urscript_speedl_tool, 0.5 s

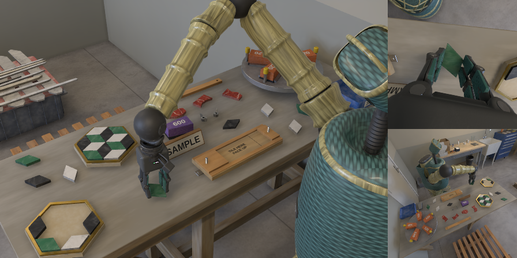R -117 960 951, 0 100 0, -91 0 -42, 42. Base. Camera 1039, 0 62 79, 100 0 0

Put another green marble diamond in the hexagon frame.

speedl(in_tool([-0.060, 0.207, -0.028, 0.00, 0.00, -0.18]), a=5)
rq_move(171)
set_base([0.000, 0.000, 0.000])
